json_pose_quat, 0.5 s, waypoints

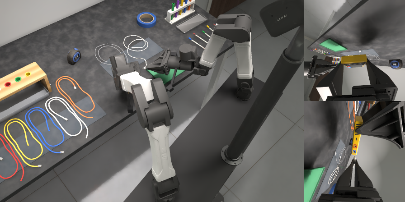R 460 -108 131, 92 32 -22, 16 22 96, 5. L 466 -1 111, 37 -65 -67, 70 67 -26, 65. Camera -68 637 1126, 33 -49 -81, -79 -61 6
{"right": {"position": [0.460, -0.108, 0.131], "rotation": [0.399, 0.400, 0.672, 0.479], "gripper": 0.005}, "left": {"position": [0.466, -0.001, 0.111], "rotation": [0.309, 0.311, 0.859, -0.265], "gripper": 0.065}}

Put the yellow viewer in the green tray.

{"right": {"position": [0.461, -0.106, 0.131], "gripper": 0.000}, "left": {"rotation": [0.311, 0.322, 0.853, -0.269], "gripper": 0.055}}
